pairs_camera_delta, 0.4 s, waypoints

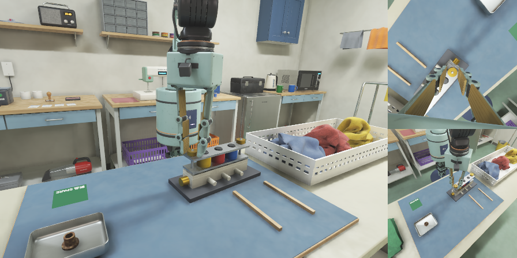R -3 45 581, -3 96 29, -90 -15 40, 36. Base. Camera 354, 3 -96 -29

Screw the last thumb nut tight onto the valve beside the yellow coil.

position x=+0 y=+0 z=+0 rotation rx=+0.0 ry=+0.2 rz=+0.0 grip=-21 | base forward=+0 left=+1 turn_left=+0.0
